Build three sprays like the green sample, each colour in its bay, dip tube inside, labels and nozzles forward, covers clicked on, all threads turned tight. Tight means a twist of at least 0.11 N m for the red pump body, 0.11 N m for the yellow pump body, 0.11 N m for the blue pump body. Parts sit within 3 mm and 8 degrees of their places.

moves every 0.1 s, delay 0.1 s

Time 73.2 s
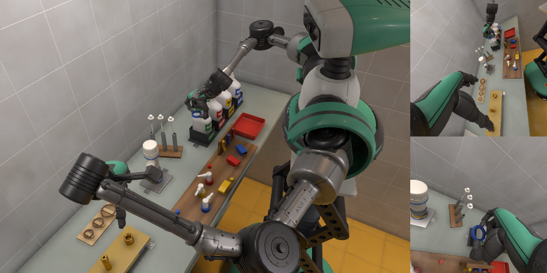C542 R490692487499600496429502570021t516522606i517571607m506545563r490543556l478542551e554637544 L453644354500600501510501400096t515512623i521394624m504394625r487393622l472396602e525634317

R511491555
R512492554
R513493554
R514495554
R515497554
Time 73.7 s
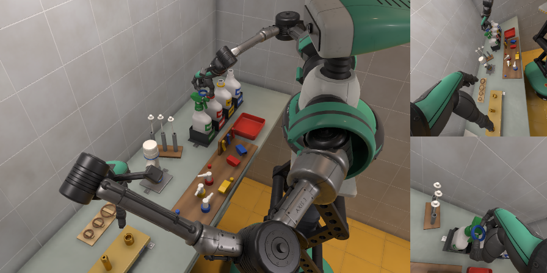C542 R496687519499600497428502570021t516522606i517571607m506545563r490543556l478542551e581633555 L453643354500600501510501400096t515512623i521394624m504394625r487393622l472396602e525634317

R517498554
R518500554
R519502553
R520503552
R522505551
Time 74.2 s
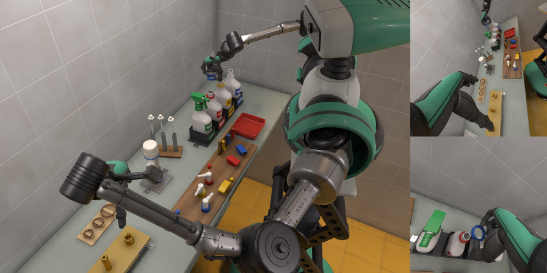C542 R506687548499600497428502570021t516522606i517571607m506545563r490543556l478542551e605630556 L453643354500600500510500400096t515512623i521394624m504394625r487393622l472396602e525634317

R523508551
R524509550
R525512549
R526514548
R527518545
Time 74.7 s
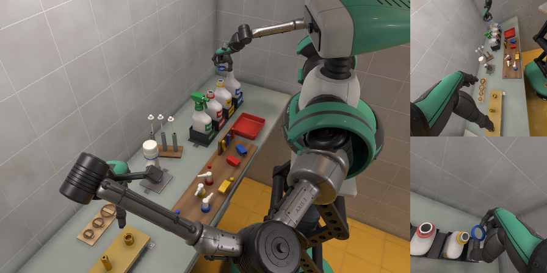C542 R519692574499600497428502570021t516522606i517571607m506545563r490543556l478542551e620628552 L453643354500600500510500400096t515512623i521394624m504394625r487393622l472396602e525634317

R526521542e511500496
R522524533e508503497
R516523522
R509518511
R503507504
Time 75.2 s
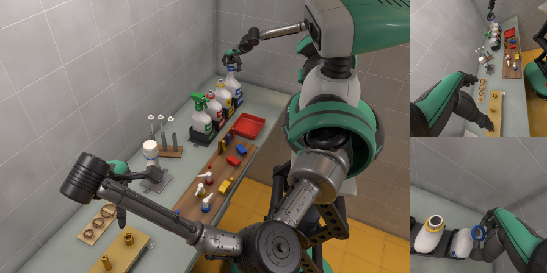C542 R530703591499600497428502570021t516522606i517571607m506545563r490543556l478542551e625628550 L453643354500600500510500400096t515512623i521394624m504394625r487393622l472396602e525634317

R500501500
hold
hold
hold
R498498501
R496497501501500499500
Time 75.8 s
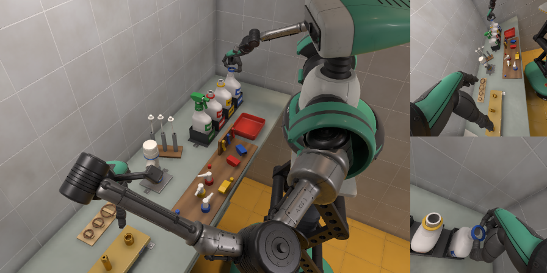C542 R531704592499600497429501570021t516522606i517571607m506545563r490543556l478542551e625628550 L453643354500600500510500400096t515512623i521394624m504394625r487393622l472396602e525634317

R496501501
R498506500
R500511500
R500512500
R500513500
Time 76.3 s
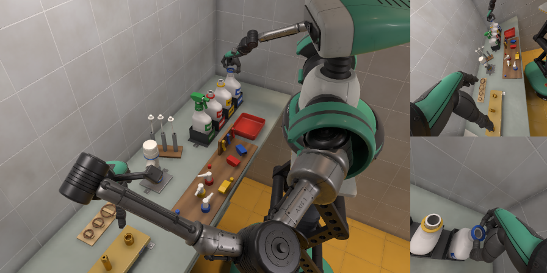C542 R529706592500600498429501570021t516522606i517571607m506545563r490543556l478542551e623628551 L453644354500600500510500400096t515512623i521394624m504394625r487393622l472396602e525634317

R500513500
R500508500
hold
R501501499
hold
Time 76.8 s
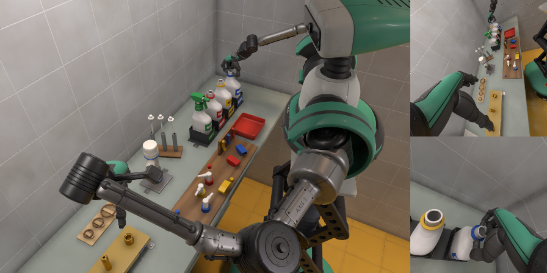C542 R529711593500600498429501570021t517522606i517571607m506545562r490543556l478542551e621628552 L453643354500600500510500400096t515512623i521394624m504394625r487393622l472396602e525634317

Rt500503499i500496499
Rt500501500i500499500
Rt500499500i500501500
Rt500498500i500501500
Rt500498500i500502500
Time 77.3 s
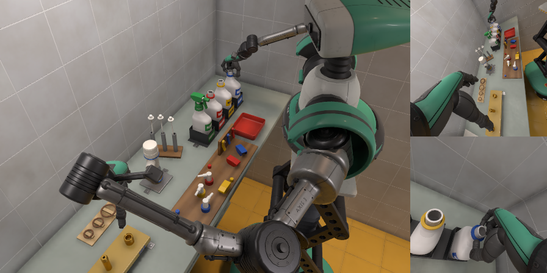C542 R529711592500600498429501570021t517522607i517571608m506545562r490543556l478542551e621628552 L453643354500600500510500400096t515512623i521394624m504394625r487393622l472396602e525634317

Rt500497500i500502500
Rt499495500i499505499m500500502r500499501l500499501
Rt499496500m500500503r500499502l501498503
Ri499503500m500498509r500498506l501498505
Rm500499512r500499504
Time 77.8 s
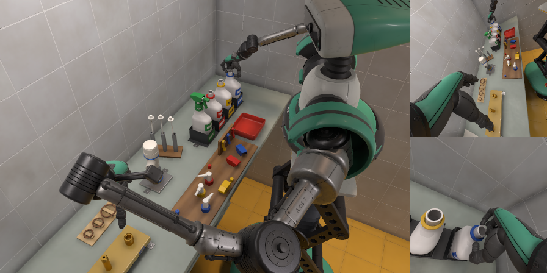C542 R529711592500600498429501570029t516516607i516576607m506545563r490542557l478540552e621628552 L453643354500600500510500400096t515512623i521394624m504394625r487393622l472396602e525634317

R500500500m500499511r500497504
R500494500m500502509r500498503l500500502
R499485501m500501505r500499503
R499480501m500500501l500500502
R500481500m500499497r500500502
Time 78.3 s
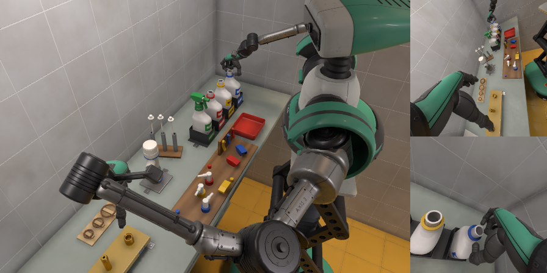C542 R529709592500600498429501570030t516516607i516578608m506544577r490539563l478539557e623628551 L453643354500600500510500400096t515512623i521394624m504394625r487393622l472396602e525634317

R500488500r500501502l500500502
R500495500
hold
Rl501500500
hold
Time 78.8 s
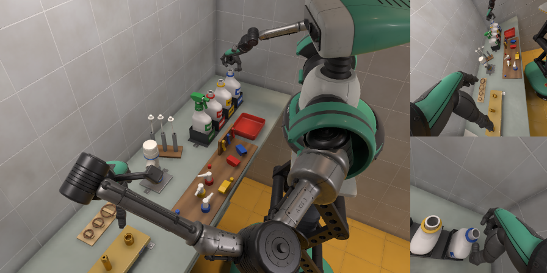C542 R529703593500600498429501570030t516516607i516578608m506544575r490540566l478539560e624627551 L453643354500600500510500400096t515512623i521394624m504394625r487393622l472396602e525634317

R500500500i500501501
Rt501497506i500505508m499500508
Rt502489514i502515515m499507527
Rt501480515i505523514m499533545
Rt497477509i505520507m501557540
Rt500484503i504508503m502553522
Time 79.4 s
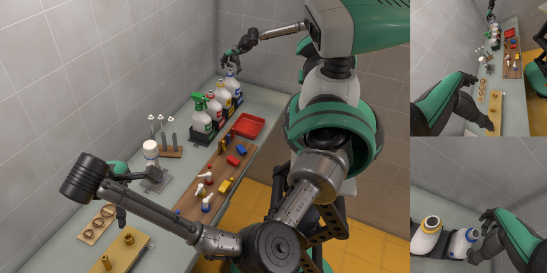C542 R529703593500600498429501570053t518505620i518595623m505551604r490540566l479539559e624627551 L453643354500600500510500400096t515512623i521394624m504394625r487393622l472396602e525634317

Rt500493500i504503500m500529503
Rt500497500m500512499
hold
Ri500501500
hold
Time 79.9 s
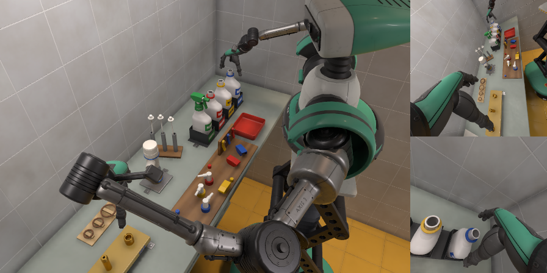C542 R529703593500600498429501570096t516488623i524605624m506605625r490540566l479539559e624627551 L453643354500600500510500400096t515512623i521394624m504394625r487393622l472396602e525634317

hold
hold
R500479500
R500458500
R501448500e511498495
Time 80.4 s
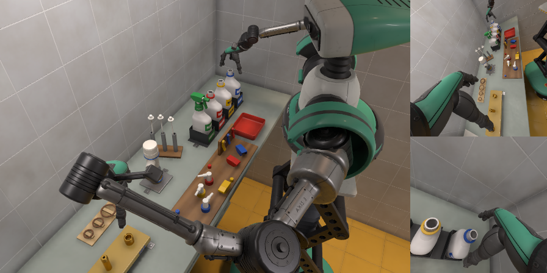C542 R529697593500600498429501570096t516488623i524606624m506606625r490540566l479539559e625627551 L453643354500600500510500400096t515512623i521394624m504394625r487393622l472396602e525634317

R501449499e506500497
R500448500e505503498
R500449500
R500449501
R500450500
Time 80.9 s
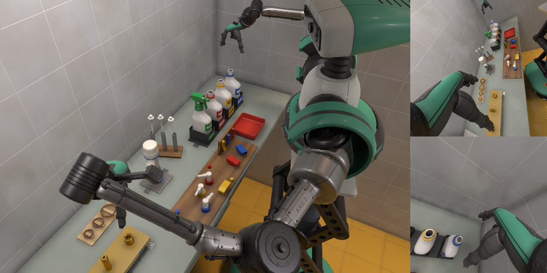C542 R530670593500600498429501570096t516488623i524606624m506606625r490540566l479539559e628627549 L453643354500600500510500400096t515512623i521394624m504394625r487393622l472396602e525633317

R500449500
R500449500
R500449500
R500453500
R500471500
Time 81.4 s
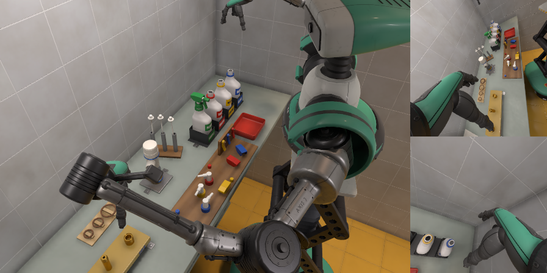C542 R530643593500600498429501570096t516488623i524606624m506606625r490540566l479539559e623626551 L453643354500600500510500400096t515512623i521394624m504394625r487393622l472396602e525633317

R500489500
hold
hold
hold
R496503497500500499500
R487508489500500497500
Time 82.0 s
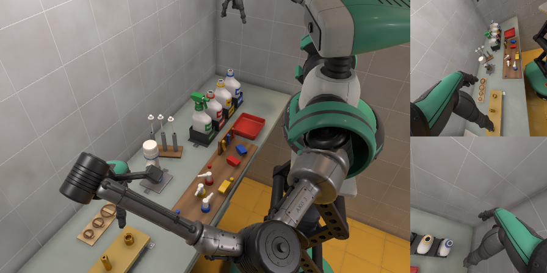C542 R530638593500600498429501570096t516488623i524606624m506606625r490540566l479539559e620626552 L453643354500600500510500400096t515512623i521394624m504394625r487393622l472396602e525633317

R474516477500501495500
R462524464501501494500
R454532451502501493500
R451539438503501493500
R452543426504501495500
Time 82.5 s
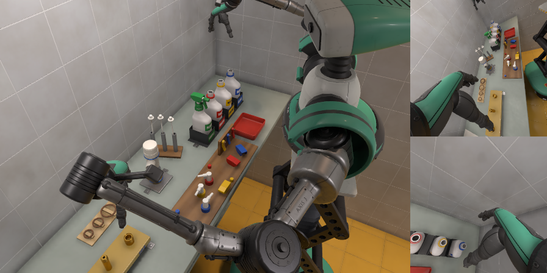C542 R512650575510599500430507571096t516488623i524606624m506606625r490540566l479539559e609626555 L453643354500600500510500400096t515512623i521394624m504394625r487393622l472396602e525633317

R456545417505500498500
R464544411505500501500
R473542408504499504500e446517491
R483536409501498507500
R492529414499498509500
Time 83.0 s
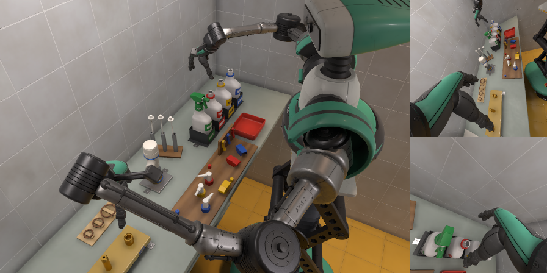C542 R494672535511599507430503572096t516488623i524606624m506606625r490540566l479539559e580634555 L453643354500600500510500400096t515512623i521394624m504394625r487393622l472396602e525633317

R499522424497498510500
R503516438496498509500
R504510455496499507500
R503505473497499504500
R502502489498500502500
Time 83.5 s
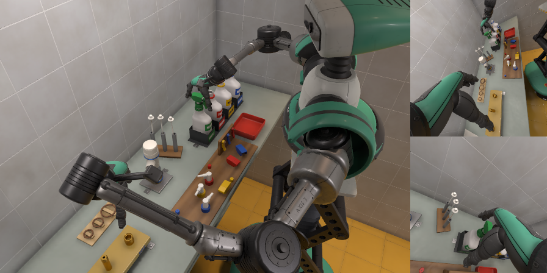C542 R492683496494600503428494569096t516488623i524606624m506606625r490540566l479539559e563643547 L453644354500600500510500400096t515512623i521394624m504394625r487393622l472396602e525633317

hold
hold
hold
R495500501t499506501i500498500m500498500
R489502501t499512501i500493501m500492500
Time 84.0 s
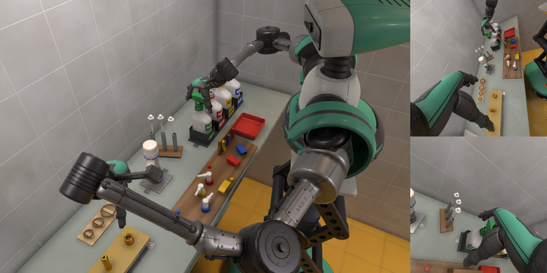C542 R492683495493600502428494570096t516488623i524606624m506606625r490540566l479539559e562644547 L453643354500600500510500400096t515512623i521394624m504394625r487393622l472396602e525633317

R484503501t500516501i500488501m500488500
R482504502t500513500i500486500m500488500
R480504503t500512500i500488500m500488500
R478504503t500513500i500488500m500488500
R476504503t500516500i500487500m500488500
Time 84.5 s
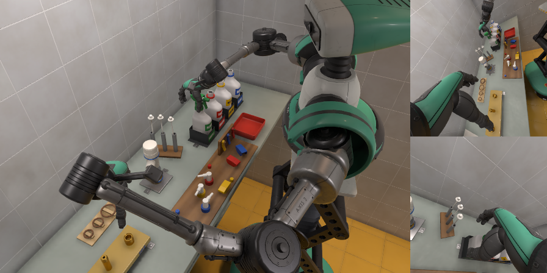C542 R483685496494600502428494570064t515509624i523588625m506589625r490540566l479539559e558644545 L453644354500600500510500400096t515512623i521394624m504394625r487393622l472396602e525633317

R476504503t500513500i500488500m500488500
R476504503t500510500i500488500m500488500
R476504503t500507500i500489500m500488500
R477503503t500502500i500495500m500493500
R477503503t500503500i500496500m500495500
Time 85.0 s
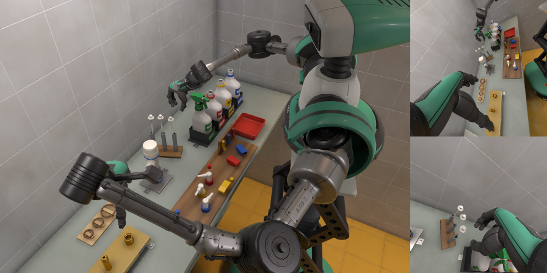C542 R470688497494600502428494570028t515526624i523568625m506570625r490540566l479539559e552645540 L453643354500600500510500400096t515512623i521394624m504394625r487393622l472396602e525633317

R476503503m500499500
R476503503t500507498i500496499m500497499r500500498l500500498e489503490
R476503503t500501500i500499500m500499500r499500500l500500501e490504490
R476503503m500499500r500500501l500500501
R476502503r500500501
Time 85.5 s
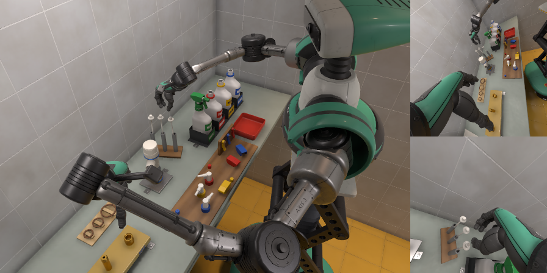C542 R458689499494600502428494569020t515531624i523565625m506566625r490540565l479539559e546646535 L453644354500600500510500400096t515512623i521394624m504394625r487393622l472396602e525634317

R477502503t500499500
R479502503
R481503503
R483504502
R486505501
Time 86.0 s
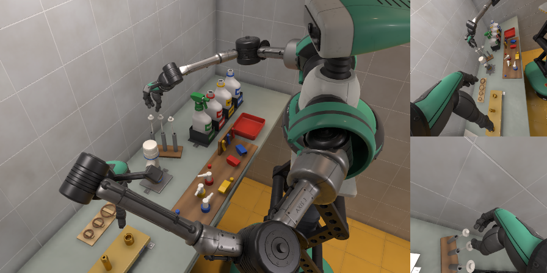C542 R446691501494600502428494570023t515528624i524566625m506566625r490540566l479539560e540645529 L453643354500600500510500400096t515512623i521394624m504394625r487393622l472396602e525634317

R491506501
R495507501
hold
R500501500
hold
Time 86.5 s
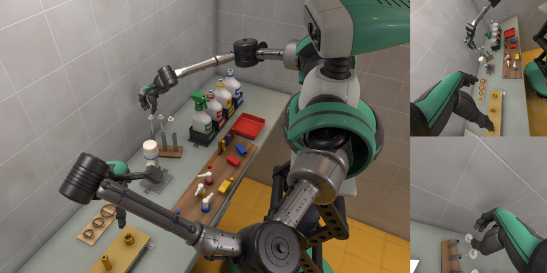C542 R442694501494600502428494570023t515528624i524566625m506566625r490540566l479539560e538646526 L453644354500600500510500400096t515512623i521394624m504394625r487393622l472396602e525634317

R500500500
R500501500
R500510499499499500500
R500518498t500502500i500497500m500498500
R500517499t500504500i500495500m500496500
R500511499t500504500i500495500m500496500
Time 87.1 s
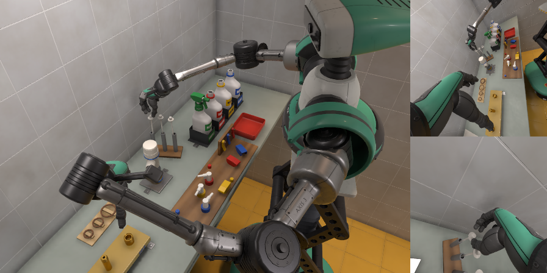C542 R442699500494600501428495569021t515529624i524564626m506565625r490540566l479539560e538648525 L453643354500600500510500400096t515512623i521394624m504394625r487393622l472396602e525634317

R500505500t500504500i500495500m500496500
Rt500504500i500495500m500496500
Rt500504500i500494500m500496500
Rt500504500i500494500m500495500
Rt500504500i500494500m500495500
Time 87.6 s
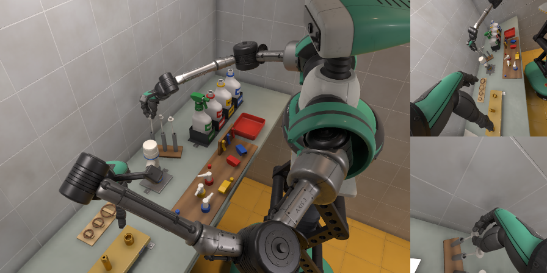C542 R442701500494600501428494569007t515535624i524556626m506559625r490540566l479539560e538649525 L453643354500600500510500400096t515512623i521394624m504394625r487393622l472396602e525634317

Rt500499500i500499499m500495500
Rt500503499i499497499m500499499
Rt501508497i499496498m500498498r500500498l500500498
Ri499497499m500500499r500500497
Rt501507498m500498499r500500497l501500497
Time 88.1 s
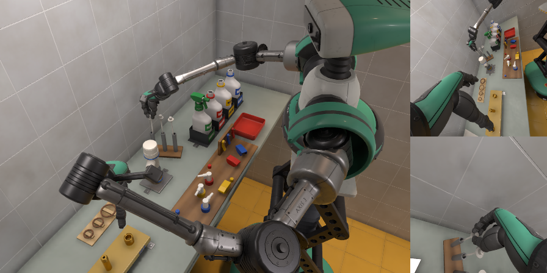C542 R442701501494600501428494569004t515536624i524553626m506556625r490540565l479539559e538649525 L453644354500600500510500400096t515512623i521394624m504394625r487393622l472396602e525634317

R501498500t500505499r500500497
R501486500r500500497l501500498
R501471500l500501498
R502461500
R503458500i500497499r500501499l500501499
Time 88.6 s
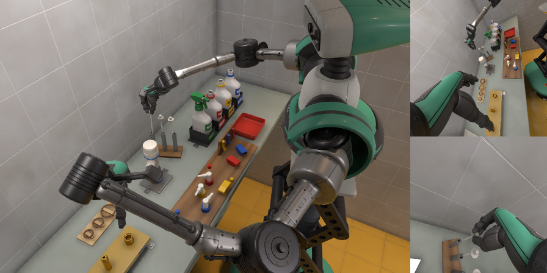C542 R442693501493600501428494569004t515536624i524554626m506557625r490540561l479540555e538646526 L453644354500600500510500400096t515512623i521394624m504394625r487393622l472396602e525634317

R502457501
R502458501t501506498r500501499l500500499
R503465502e500489502
R505471505500498500500m500497499r500501499
R512475515500495499500t501506498i499497499
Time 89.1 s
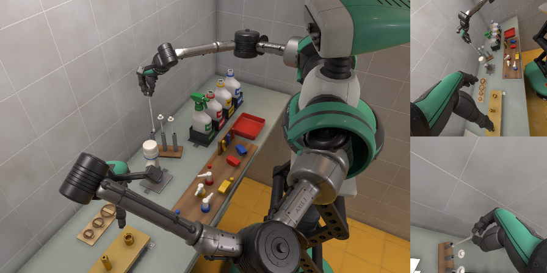C542 R443672501493600501428494569004t515536624i524553626m506557625r490541560l478540554e538638528 L453643354500600500510500400096t515512623i521394624m504394625r487393622l472396602e525634317

R519474525500492499500r500501499l500500499
R526474532500491499500t501507498m500496498
R531475535501490499500r499500499l500501499
R533477536501490499500i499496499r499500499
R534479535500489499500
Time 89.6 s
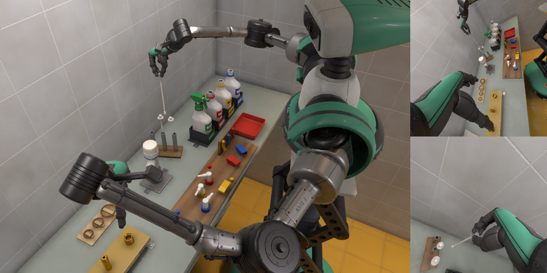C542 R456659516494600502418494557004t515536624i524553626m507557625r490542559l478541553e550634540 L453643354500600500510500400096t515512623i521394624m504394625r487393622l472396602e525634317

R536481534500489499500r500500499
R538483533500490499500
R540485532500490499500
R541487530500490499500
R543490528500490498500
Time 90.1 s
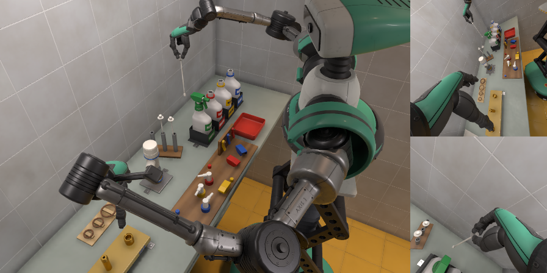C542 R476650533495600501408495540003t515536624i524553626m507557625r490542558l478541553e573631553 L453644354500600501510501400096t515512623i521394624m504394625r487393622l472396602e525634317

R545494526500490498500
R546500522500490499500
R544505517500490499500
R535511511500492499500
R523513505500494499500
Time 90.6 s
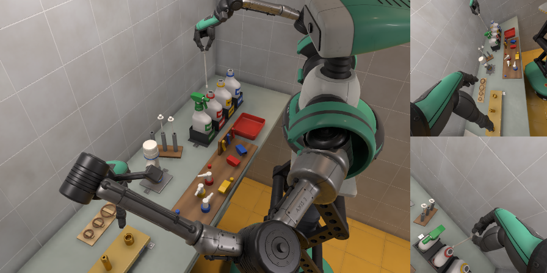C542 R499649545496600501403496523003t515536624i524553626m507557625r490542558l478541553e602628556 L453643354500600500510500400096t515512623i521394624m504394625r487393622l472396602e525634317

R511510501
hold
hold
hold
R500499501498500503500
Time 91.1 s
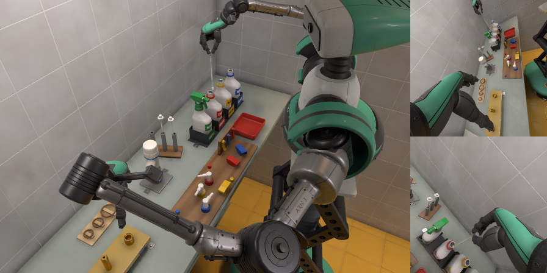C542 R503653545497600501402497519003t515536624i524553626m507557625r490542558l478541553e610626555 L453644354500600500510500400096t515512623i521394624m504394625r487393622l472396602e525634317

R501500502498500505500
R501506502499500504500
R500512501
R499518500
R500519500
